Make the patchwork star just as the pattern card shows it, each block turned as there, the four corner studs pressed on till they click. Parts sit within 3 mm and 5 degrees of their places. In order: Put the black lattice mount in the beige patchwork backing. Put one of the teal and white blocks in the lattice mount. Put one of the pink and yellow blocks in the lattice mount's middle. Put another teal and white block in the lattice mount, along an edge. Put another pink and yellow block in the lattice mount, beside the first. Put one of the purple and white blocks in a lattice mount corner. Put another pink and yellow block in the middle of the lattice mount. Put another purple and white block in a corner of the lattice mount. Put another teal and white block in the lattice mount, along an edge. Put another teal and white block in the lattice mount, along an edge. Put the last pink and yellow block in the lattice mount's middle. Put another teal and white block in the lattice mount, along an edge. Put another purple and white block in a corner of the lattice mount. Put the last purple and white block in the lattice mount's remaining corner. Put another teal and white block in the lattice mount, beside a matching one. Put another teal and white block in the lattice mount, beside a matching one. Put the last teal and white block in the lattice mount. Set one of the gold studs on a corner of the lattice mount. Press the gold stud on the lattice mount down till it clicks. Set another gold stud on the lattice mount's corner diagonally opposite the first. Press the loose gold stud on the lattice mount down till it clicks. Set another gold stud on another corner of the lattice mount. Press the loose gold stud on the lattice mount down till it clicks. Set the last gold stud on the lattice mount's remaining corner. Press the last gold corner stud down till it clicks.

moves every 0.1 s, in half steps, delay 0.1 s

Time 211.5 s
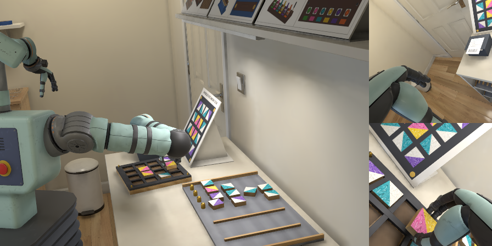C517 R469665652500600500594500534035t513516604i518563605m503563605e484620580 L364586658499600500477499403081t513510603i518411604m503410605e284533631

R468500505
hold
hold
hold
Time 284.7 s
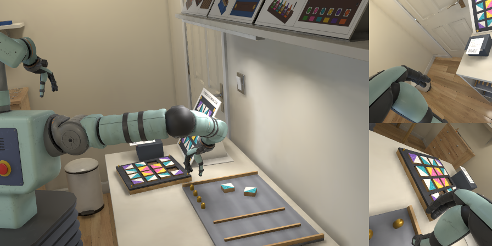C517 R504663619500600500437500577041t513513605i518566605m503567605e490590544 L364586657500600500477499403081t513510603i518411604m503410605e284533631

R592512461501552498500
R587512463499550497500
R570512469498542499500
R547510479500528500500
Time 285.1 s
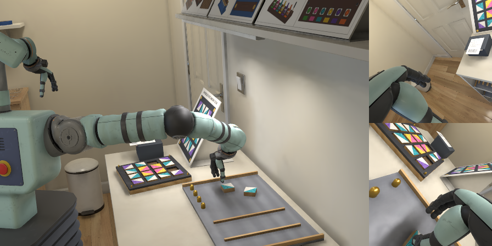C517 R523667611500600500469500595041t513513605i518566605m503567605e490591542 L364586657500600500477499403081t513510603i518411604m503410605e284533631

R524504488501514498500
hold
hold
R496496499
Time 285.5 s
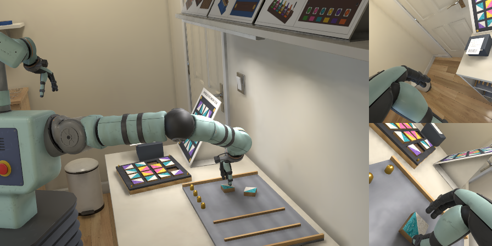C517 R527668610500600500475500597041t513513605i518566605m503567605e490592541 L364586657500600500477499403081t513510603i518411604m503410605e284533631

hold
R496502499500502500500t500498500i500502500m500501500
R499514497500504500500
R499520497
R496520499
